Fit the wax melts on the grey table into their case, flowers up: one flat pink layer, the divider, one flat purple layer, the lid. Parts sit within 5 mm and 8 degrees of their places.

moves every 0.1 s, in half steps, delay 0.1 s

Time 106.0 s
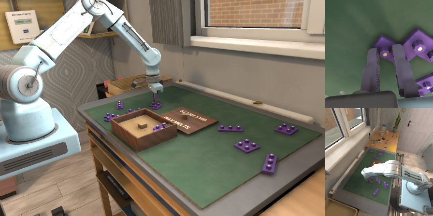C522 R486605537500600499533499406013e435494516

hold
R499492498
R500478492500502500497
R500464471500506500500
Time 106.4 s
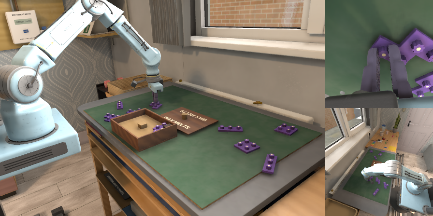C522 R486603536500600499533499406012e434492515

R500458444500510500500e489460472
R502458422500512500500
R500462410500514500500
R500468404500516500500
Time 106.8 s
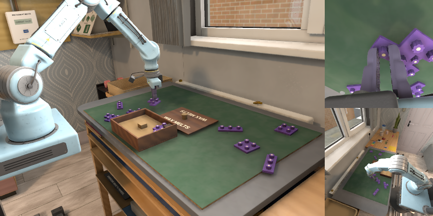C522 R486594521500600499524499403012e433482507

R501474399498518501500
R501476399498518501500
R498478398500518500500
R501482399500516500500
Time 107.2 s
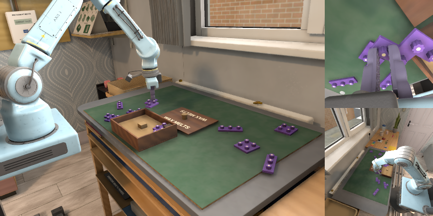C522 R486588496500600499509499400012e434474495

R501484399500516500500
R501488399500516500500
R498490398500518500500
R500494398498518501500
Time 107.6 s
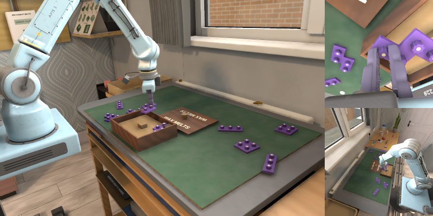C522 R486586477500600499498499400012e438469483

R500496398498516501500e520492456
R500504404500516500500e525498457
R501514412500516500500
R501520433500512500500
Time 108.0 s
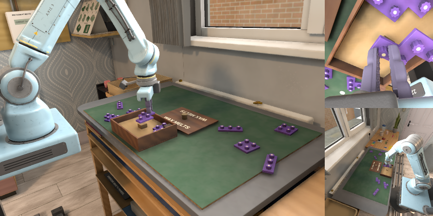C522 R486587454500600499485499401012e443468473

R501524462
R500520485500502500500
R499510496
hold
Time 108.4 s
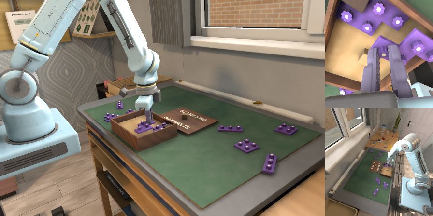C522 R486591450499600500483499401012e447470469

R500500500
hold
R500506500
R500518500498502501500
R500526500
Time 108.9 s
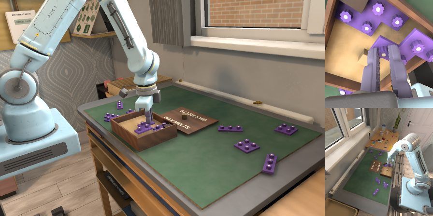C522 R486592450500600499483499401012e448471470

R501526502501502502500
R498518501
hold
hold
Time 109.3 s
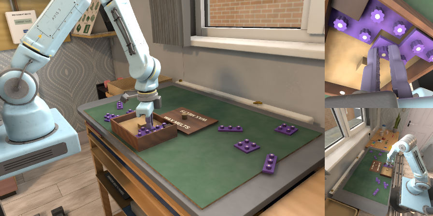C522 R486596450499600499482499402012e451473469

hold
hold
R500502500
hold
R499506498
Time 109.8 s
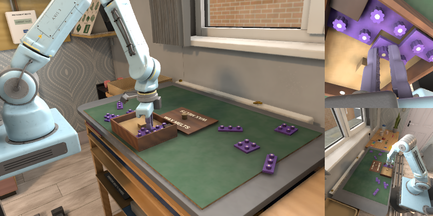C522 R486597450499600499482499402012e451474469

R501508498
R504508499
R508506498499500498500
R505506496
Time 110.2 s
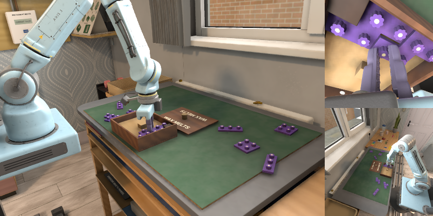C522 R487598450499600499482499402012e453475469

R504504499
hold
hold
R502502499500500500505
hold
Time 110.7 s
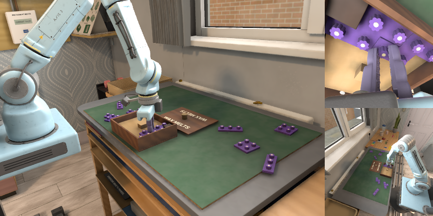C522 R487599450499600499482499402014e453475468

hold
hold
R501498502
R499496502
R501484502
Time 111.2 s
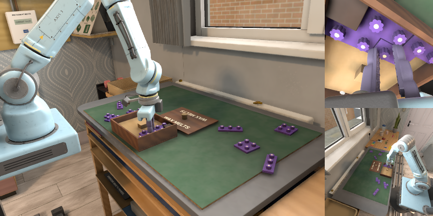C522 R487599450499600499482499402017e453475469

R502466501500496500500
R515454502500488500500
R533454505500476500500
R543466506500468500500
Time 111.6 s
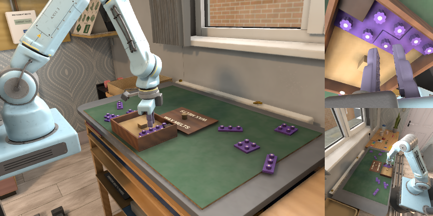C522 R489591450499600499488499401017e448471469

R547478505500466500500
R549488504500464500500
R550494506500464500500
R548498506500464500500
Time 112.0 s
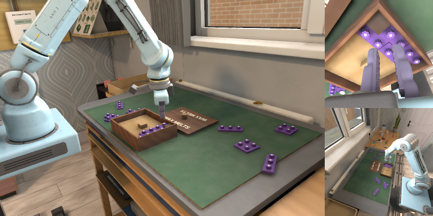C522 R501587452499600499518499402017e451473468

R550500506500464500500
R549502504500464500500
R547504505500464500500
R549504504500464500500
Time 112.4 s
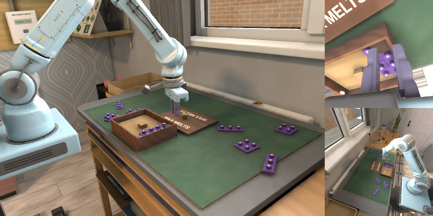C522 R511587453499600499541499409017e456477465

R548506506500464500500
R550508506501464498500
R549510504501464498500
R547512505500464500500
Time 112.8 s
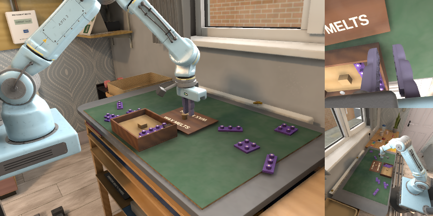C522 R522589454499600499567500426017e462483462

R550512506500464500500
R550514506500464500500
R549514504500464500500
R548516506500464500500e527540494
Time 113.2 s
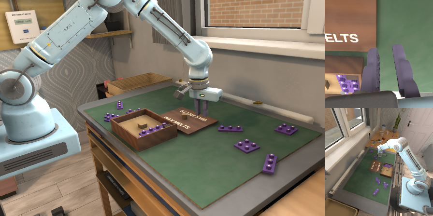C522 R532592455499600499583500444017e469490460

R547518505500466500500e527542494
R548522506502466499500e531546491
R548526506502464499500e530550489
R539528503499472498500e526546490
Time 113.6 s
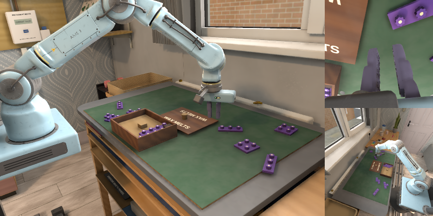C522 R542596457499600499595501468017e475501458

R523528501499484498500
R511522501500492500500
hold
hold
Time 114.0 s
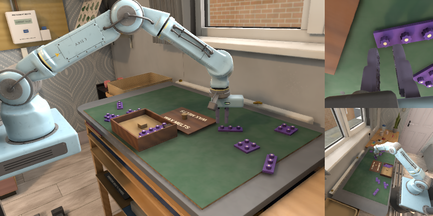C522 R547601457499600499598501480017e478506457

hold
hold
R500510500
R500520500
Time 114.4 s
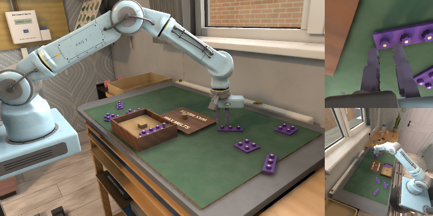C522 R547603457499600499598501480017e478506457

R500522500
R500516500
R500510500
hold
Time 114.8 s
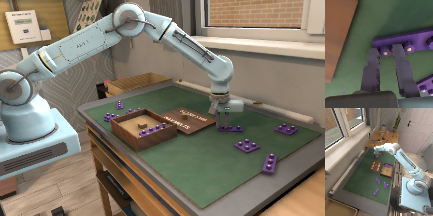C522 R547606457499600499598501480017e479508457

hold
hold
R500500500500500500493
hold
hold
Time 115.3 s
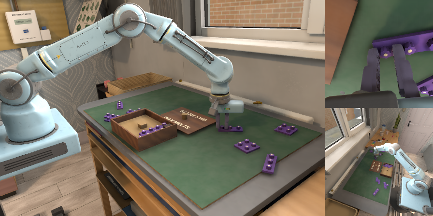C522 R547606457499600499598501480013e479509457

hold
hold
R500500500500500500497
R498492501
R492478500500502500500
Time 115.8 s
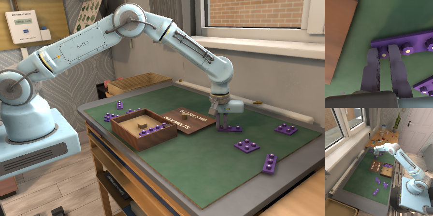C522 R547605457499600499598501480012e479508457

R475466499500508500500
R451458498500514500500
R428458497500518500500
R413462497500522500500
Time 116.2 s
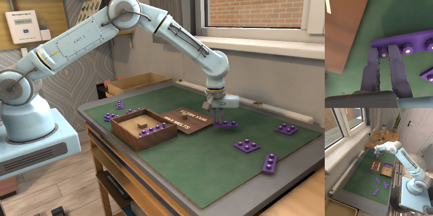C522 R537597457499600499596501471012e472495458

R407466497500524500500
R405472495500524500500
R405476495500526500500
R405478497501526502500
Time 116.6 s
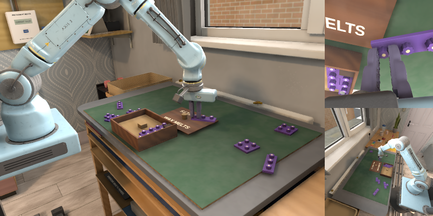C522 R519591456500600499590500456012e460479459

R405480495501526502500
R403484496498526501500e443452513
R403488496498526501500e446456514
R401490498501524502500e448460507
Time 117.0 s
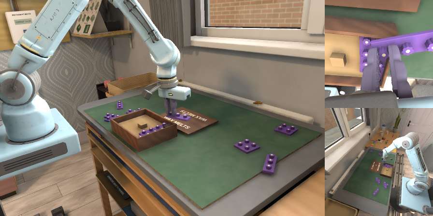C522 R498587455500600499579500439012e448469461

R400492495501524502500
R403498496500526500500
R409506496500524500500
R420514497501522502500
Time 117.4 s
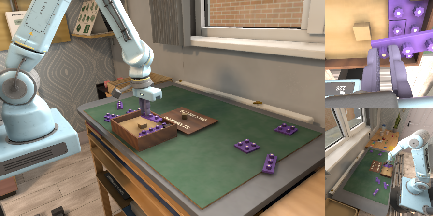C522 R477586454500600500566500424012e438461460

R439520498499516502500
R466524498498508501500
R485520500
R498510499
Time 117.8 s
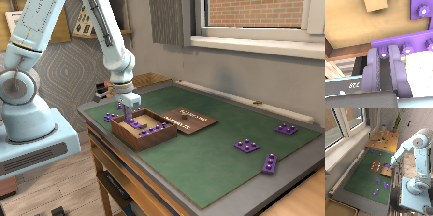C522 R466590453499600499558500418012e439462459

R500502500
hold
hold
hold
R500512500500502500500
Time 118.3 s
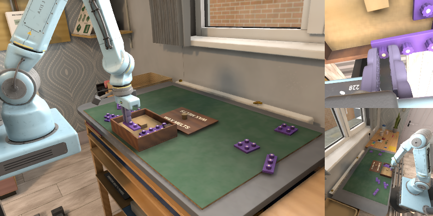C522 R466591453499600499558500418012e439462459

R498524501
R500526500
R500522500502500499500
hold
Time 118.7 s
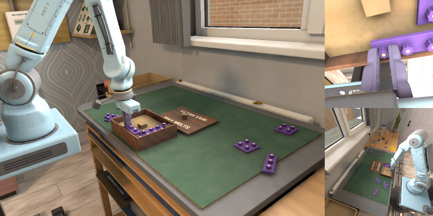C522 R465596453499600500557500418012e444465457

R500504500
hold
hold
hold
hold
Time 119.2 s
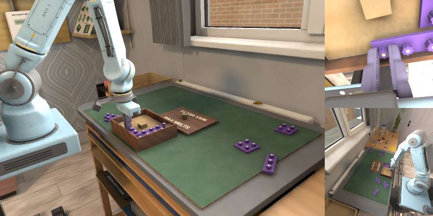C522 R465596453499600500557500418012e445466457

R500502500
R500504500498498501500
R500506500
R500508500500500500500
R501508496
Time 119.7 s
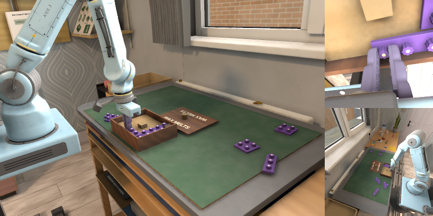C522 R465598453499600499558500418012e446467457

R502506493
R501504496
R499504498
R500502500
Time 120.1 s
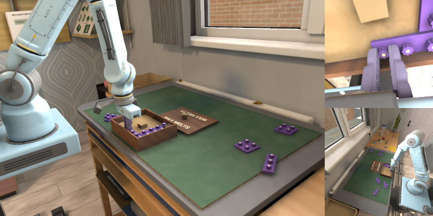C522 R465599452499600499558500418012e448467456

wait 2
R501502502500500500504
hold
R500500500
R500496500
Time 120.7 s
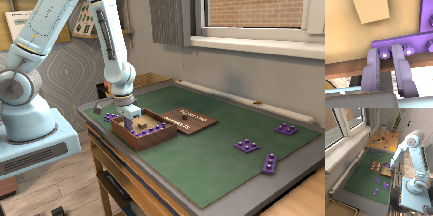C522 R466599453499600499558500418016e448467456

R499484502
R499466502
R496452514500502500500
R495444537500506500500
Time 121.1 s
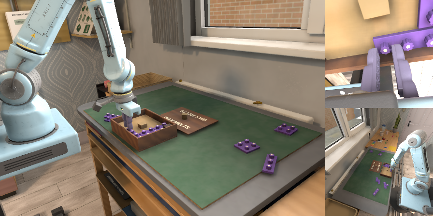C522 R465594453499600499557500418016e440463459

R490452564500510500500
R484466584500512500500
R480482594500514500500
R479490598500514500500
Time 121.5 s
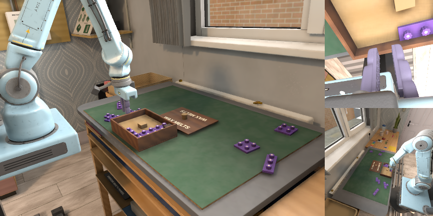C522 R463584468500600499551500414016e428459471

R478498599500514500500e461508570
R476504599500514500500e465512569
R474508600500514500500e467516564
R475510595501516502500
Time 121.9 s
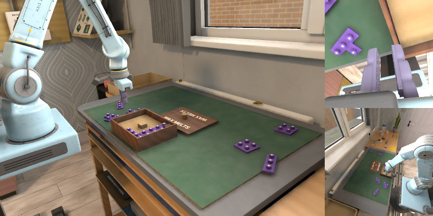C522 R457584492500600499540499408016e419461486

R471516597501516502500
R471520597500514500500
R470524593500514500500
R469530591502514499500
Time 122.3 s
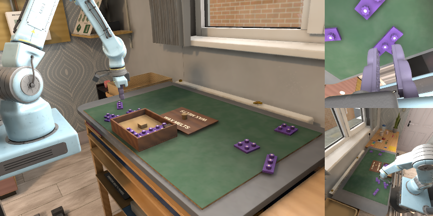C522 R452588510500600498530498405016e413466500

R469536585502514499500
R472542573500512500500
R480542552500508500500
R490536528
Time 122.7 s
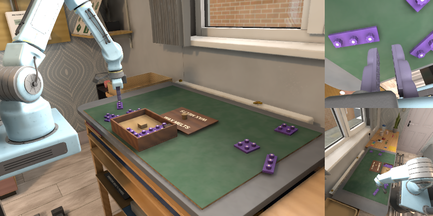C522 R445596527500600498521498402016e409474512

R497524509500502500500
hold
hold
hold
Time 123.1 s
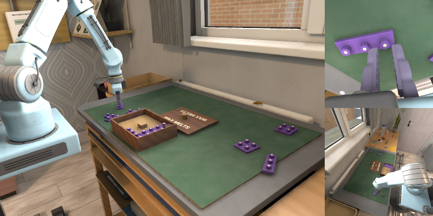C522 R444601529500600498520498402016e410477514

hold
R500510500
R499520498502500499500
R500522500
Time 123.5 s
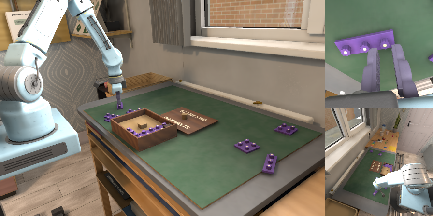C522 R444602529500600498520498402016e411478514

R500516500
R500510500
hold
hold
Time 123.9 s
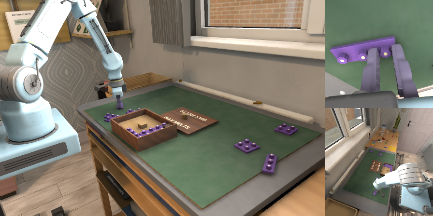C522 R444605529500600499520499402016e413479515

hold
R500500500500500500494
hold
hold
hold
